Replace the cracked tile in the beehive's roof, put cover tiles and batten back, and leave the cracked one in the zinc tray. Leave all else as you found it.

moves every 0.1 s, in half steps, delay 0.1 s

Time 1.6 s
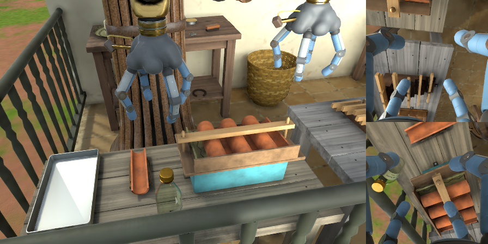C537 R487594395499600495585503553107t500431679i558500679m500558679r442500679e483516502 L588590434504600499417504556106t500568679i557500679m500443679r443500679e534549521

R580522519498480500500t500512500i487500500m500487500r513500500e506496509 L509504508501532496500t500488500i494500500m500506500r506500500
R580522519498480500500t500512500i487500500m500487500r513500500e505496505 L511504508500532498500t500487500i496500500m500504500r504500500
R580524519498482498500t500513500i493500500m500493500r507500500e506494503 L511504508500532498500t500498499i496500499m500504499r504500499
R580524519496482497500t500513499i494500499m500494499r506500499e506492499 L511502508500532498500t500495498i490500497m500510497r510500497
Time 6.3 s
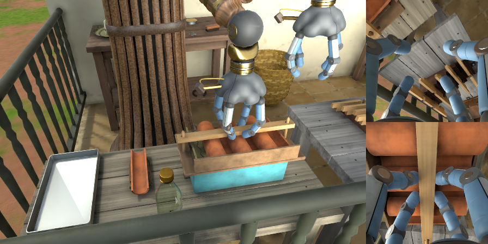C537 R536623404501600492560506580035t500472678i527502678m502527678r474498677e483512491 L596593438507600496473506596080t500550679i549500679m500450679r450500679e533550525

R497484504i484496492m496484492
R497472504
R497460506i485495492r514504493e515490517
R495450507
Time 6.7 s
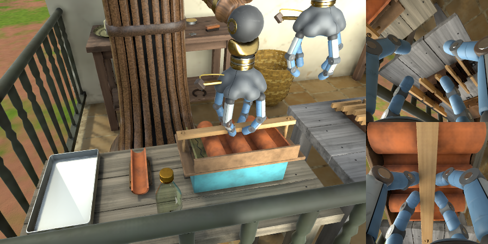C537 R536618404502600492560506580035t500472678i527502677m502527678r474498677e485512495 L596593438507600496473506596080t500550679i549500679m500450679r450500679e533550525

R486446508i485494492m495484492
R470450509 L498498502
R442466507502500500500i485493492r514505493
R415482508e486524530
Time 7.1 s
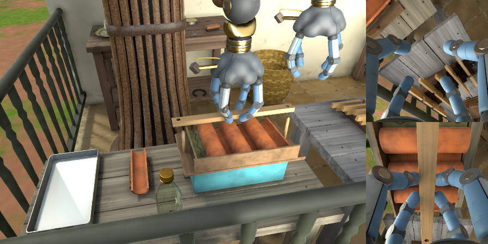C537 R530608405502600492560505580035t500472678i527502677m502527678r474498677e485514504 L596593438507600496473506596080t500550679i549500679m500450679r450500679e533550525

R395496509i485492492m494484492r514506493e478530530
R391500508502500502500e471532525 L496498501i501500500m500499500r499500500
R386502509504500503500e466534518 L488500498500504500500
R388502509i485491493r514507493e464534516 L475504491500508500500
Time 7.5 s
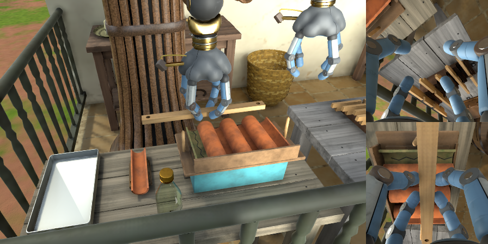C537 R510607407501600493560505580035t500472678i527502677m502527678r474498677e481520510 L596593438507600496474506596080t500550679i550500679m500450679r450500679e533549525

R388502509504500501500e465534514 L455512481500514498500
R387502507e464530509 L436518472500520498500
R387502507i485490492m493484492e462528507 L417522464500526500500
R388502509504500503500e462528505 L408524460498530500500
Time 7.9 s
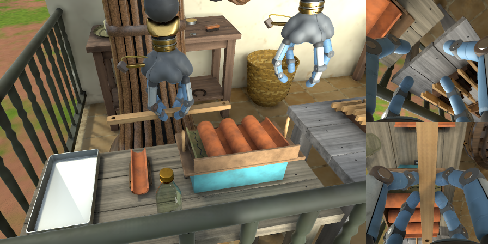C537 R482608408501600495560503580035t500472678i527502678m502527678r474498677e470529516 L582597432507600495489506599081t500550679i550500679m500450679r449500679e530550526

R388504509e461528501 L404526457498532500500
R389508507i485489492m492485492r513508493e460526498 L404526458500532502500
R391518506502500500500e458524494 L406526458500532502500
R393528506504500501500e457526490 L406526458500530500500
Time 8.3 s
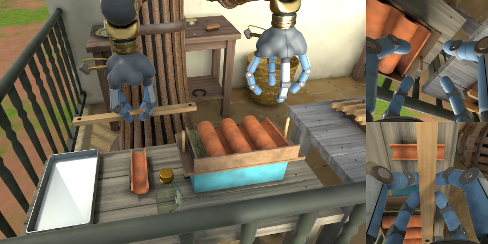C537 R461610410501600496559503580035t500472678i527502677m502527678r474498677e463534517 L564603423506600494510506599081t500550679i550500679m500450679r450500679e528550526

R395536505e456524488 L404526457498530500500
R398542503e454522487 L404526457498532502500
R400546503502502502500e452522485 L406526458498532502500
R400548503t501512494i485488492m491485492r513509493e451522481 L406526460500532500500
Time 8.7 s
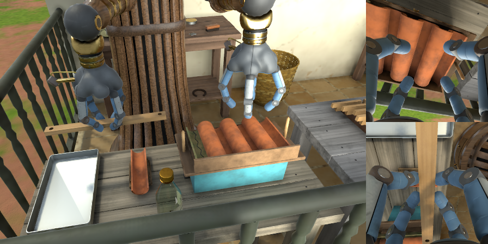C537 R436620410500600498560502580035t500472678i527501677m502527677r474498677e450541515 L541610412504600492536506593081t500550679i550500679m500450679r449500679e527549521

R400548501502500500500e449520480 L406526458500532500500
R400548501e447518478 L408526458498530502500
R402552504502500500500e445518479 L423530465498526502500
R409554505t501512494m490485492r513510493 L442536475500520502500
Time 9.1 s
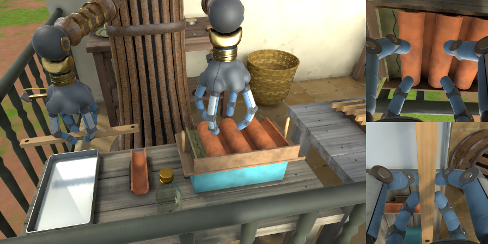C537 R415631411500600500560500580035t500472678i527501677m502527677r473498677e439545511 L522617403503600492556505583081t500550679i550500679m500450679r450500679e526548514

R430560503e425520490 L468532484500510502500
R455564502500500500500e409520495 L489524494
R477552504e427516498 L498512500498500502500
R493532505e457508500
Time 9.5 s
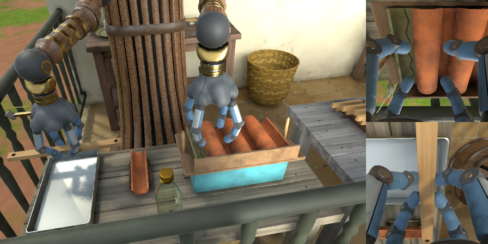C537 R404644411500600501560499580035t500472678i527501677m502527677r473499677e426548510 L518622401502600492559505580081t500550679i550500679m500450679r450500679e526547511

R502512502e482502501
Rm489485492r513511493
hold
hold
